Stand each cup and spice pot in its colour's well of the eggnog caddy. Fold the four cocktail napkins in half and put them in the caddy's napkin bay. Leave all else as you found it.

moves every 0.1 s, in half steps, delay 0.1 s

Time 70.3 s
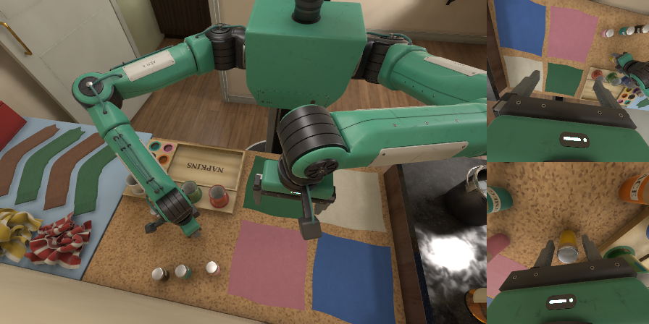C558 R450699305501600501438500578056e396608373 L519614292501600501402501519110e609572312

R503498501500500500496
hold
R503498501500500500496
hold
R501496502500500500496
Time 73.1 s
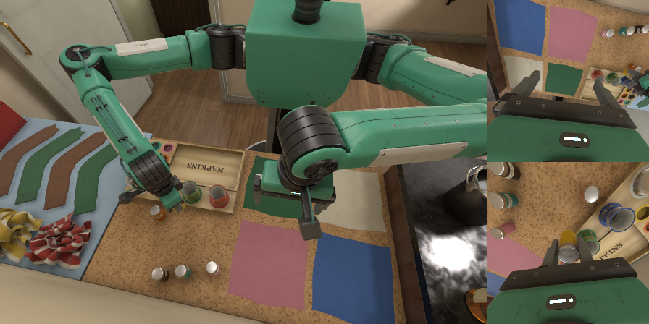C558 R441671318501600500438500578036e388597390 L519614292501600501402501519110e609572312

R450498575e473516586
R448498576501500502500e478516588
R447498575
R447498575
R447498575
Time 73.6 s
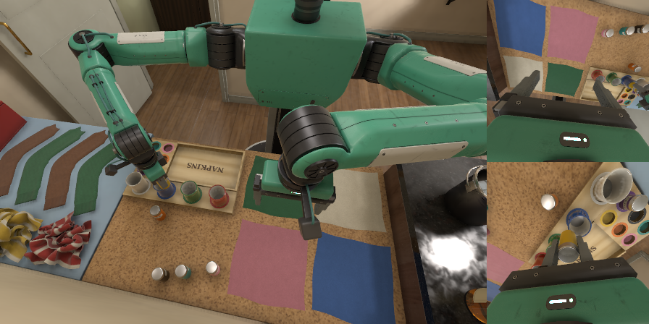C558 R426671338501600500437500578036e381602416 L519614292501600501402501519110e609572312

R450498575
R453498572
R455500564
R464508553
R475518539
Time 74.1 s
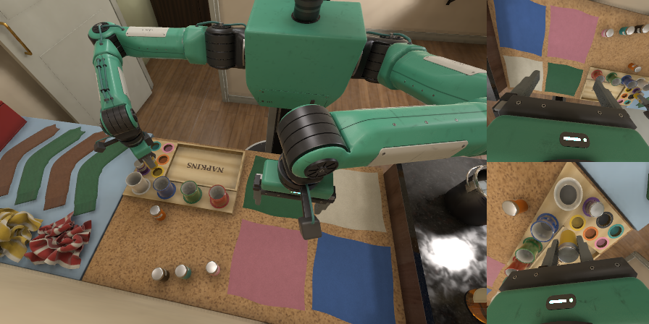C558 R413671355501600500437500578036e381610443 L519614292501600501402501519110e609572312

R485530523
R493540512
R498550505
R501552502
R501548502
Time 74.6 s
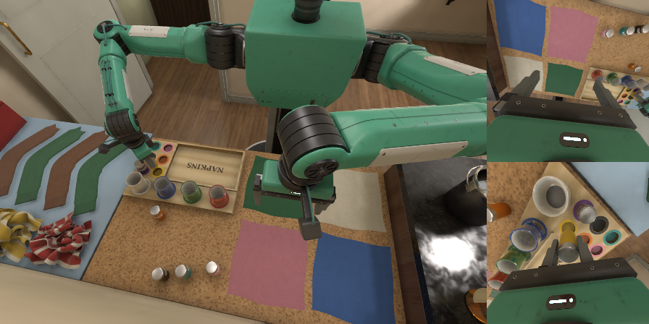C558 R408682361501600501437500578036e382612450 L519614292501600501402501519110e609572312

R501538502
R503524501
R503512501
R503504501
hold
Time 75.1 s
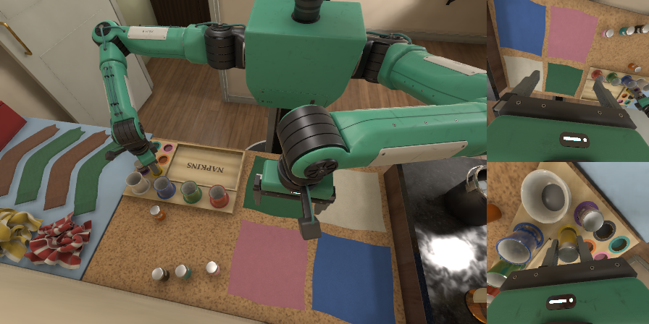C558 R408691361501600501438500578036e382611447 L519614292501600501402501519110e609572312

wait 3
R501498502
R499502503
R499506503502500499500
R501508502
R503508501
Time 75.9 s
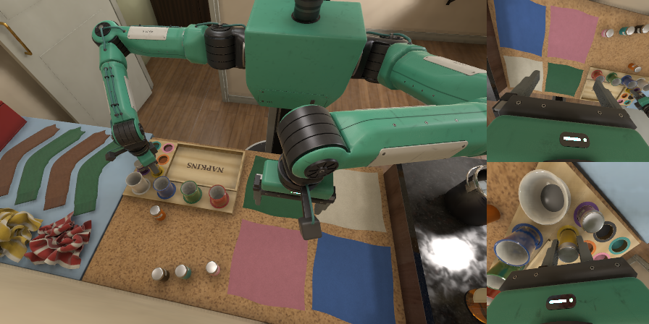C558 R408692361501600501437500578036e382611447 L519614292501600501402501519110e609572312

R501508502
R501506502
R504506503
R504508503
R503508501
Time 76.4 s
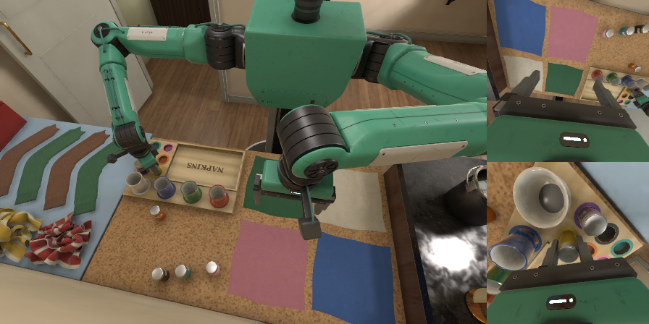C558 R408695361501600501437500578036e381611446 L519614292501600501402501519110e609572312

R501508502
R501508502
R503504501
R503496501
hold
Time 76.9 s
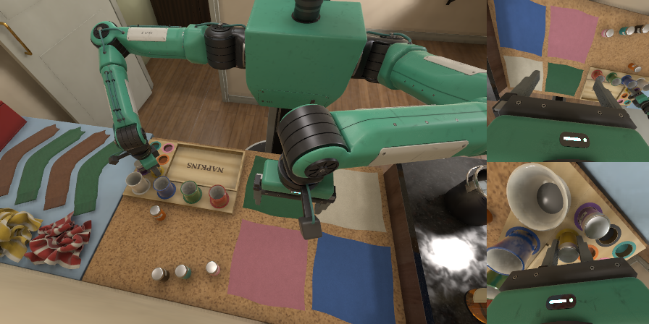C558 R408697361501600501438500578036e381611445 L519614292501600501402501519110e609572312

hold
hold
hold
hold
R503498501500500500514
hold
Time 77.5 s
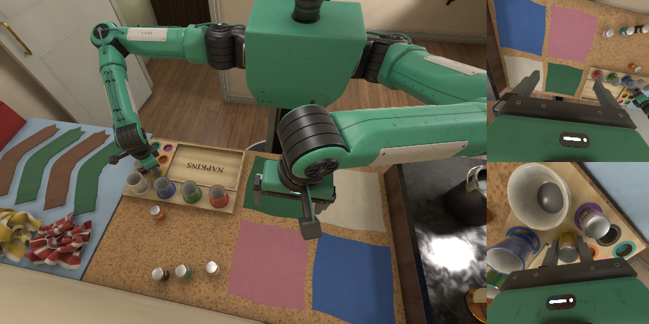C558 R408696361501600501437500578036e381611445 L519614292501600501402501519110e609572312

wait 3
R501498502
hold
hold
R503490501
R503480501
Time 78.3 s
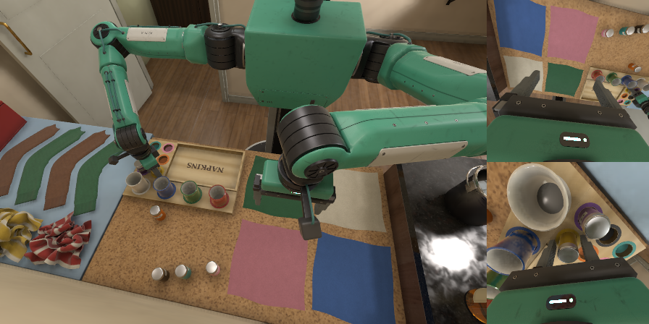C558 R408696361501600501437500578050e381611445 L519614292501600501402501519110e609572312

R502464504
R502450504
R501440502
R502436499500500500504
R505448491498498501500
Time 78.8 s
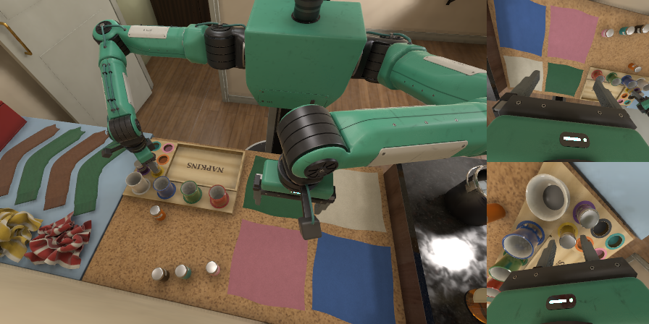C558 R408684361501600501437500578050e382611449 L519614292501600501402501519110e609572312

R508464480
R508480463498496501500
R511490446496494502500
R517496430497492504500
R521496419495492504500
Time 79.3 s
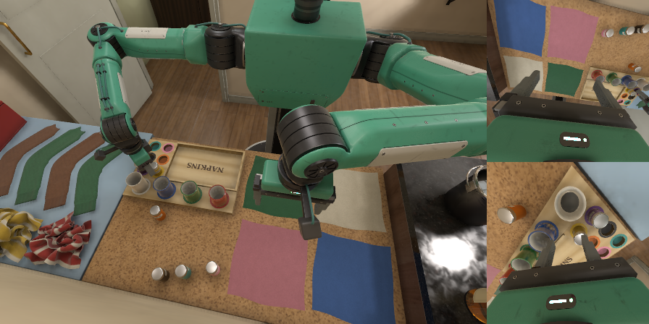C558 R410678351500600499434501576054e381610441 L519614292501600501402501519110e609572312

R522496413495490504500e497482408
R522496412495490504500e502478403
R520496413494492505500e506482408
R522498412493490503500e512486410
R522498413495490503500e515490413
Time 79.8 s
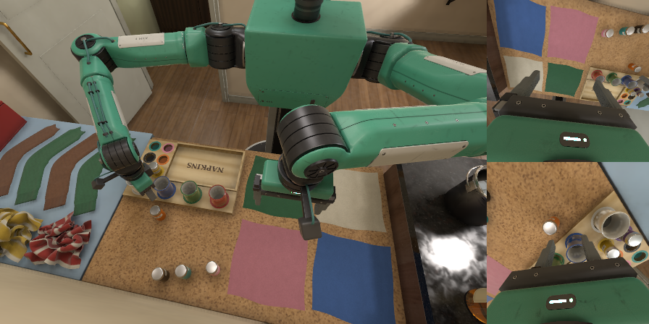C558 R415678327496600495428501569054e380605416 L519614292501600501402501519110e609572312

R522496412495492504500e520490413
R522496412494490505500e523492415
R521496410493490503500e527496418
R520496413495490503500e531496418
R521496414495490504500e536498418
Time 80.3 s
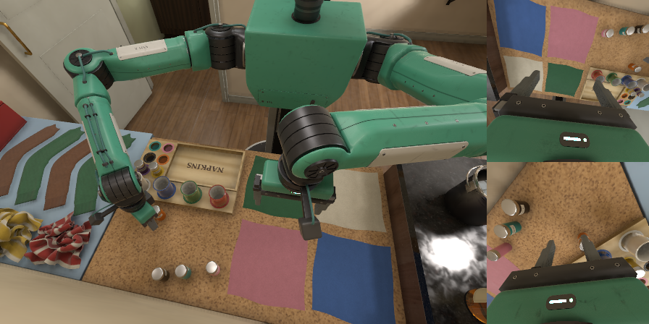C558 R420678301494599490422501562054e386602393 L519614292501600501402501519110e609572312

R522496412494490505500e540500418
R522498412494492505500
R521504414493492503500
R519514420495492503500
R516526432495492504500
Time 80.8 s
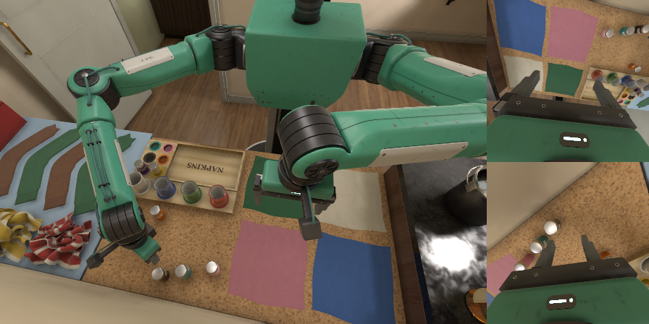C558 R426679277492598485417501555054e397603372 L519614292501600501402501519110e609572312

R514532446495494504500
R510522466496496502500e529512464
R506510481
R503500492498498501500
hold
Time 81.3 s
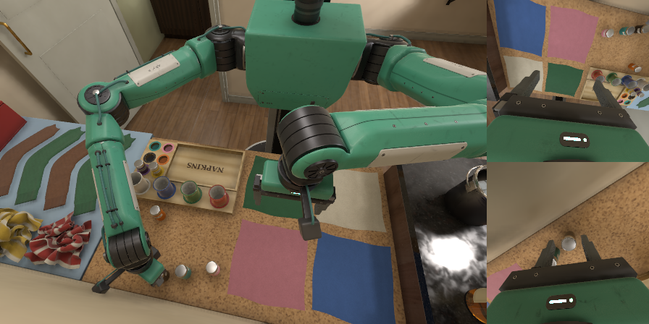C558 R428685265490598483414501552054e405606361 L519614292501600501402501519110e609572312

hold
R501504502e505498493 Le498496496
R503514501
R504526500
R504540500499500503500
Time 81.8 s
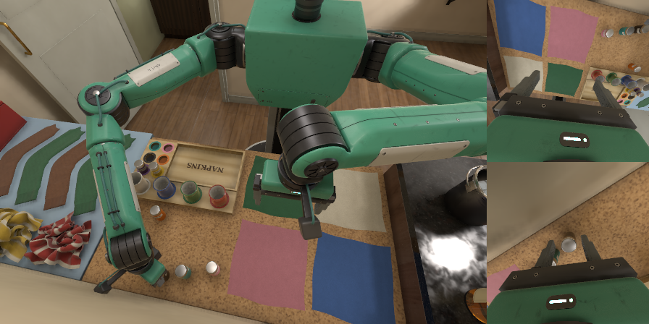C558 R428687265490598482414501551054e406606361 L519614292501600501402501519110e609571312

R504544498
R504540498
R503530501
R503516501
R503506501
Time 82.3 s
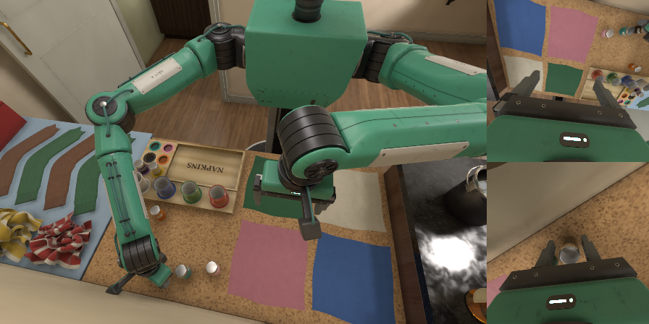C558 R429698265489598482414500551054e407612359 L519614292501600501402501519110e609571312

hold
hold
R504496503501500502496
hold
R503498501498500501496
R501498502
